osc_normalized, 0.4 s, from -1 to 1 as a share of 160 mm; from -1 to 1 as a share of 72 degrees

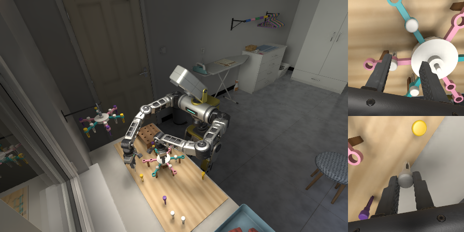R 597 -103 144, 0 0 -100, 79 61 0, 22. L 426 19 168, -1 -1 -100, -41 -91 1, 44. Base. Camera 855 687 1113, -52 -62 -59, -74 67 -6

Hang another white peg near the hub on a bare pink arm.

[-0.490, 0.032, 0.211, -0.001, 0.000, -0.229, 0.75, 0.417, 0.513, -0.092, 0.003, 0.000, 0.257, 0.20, 0.000, 0.000, 0.000]
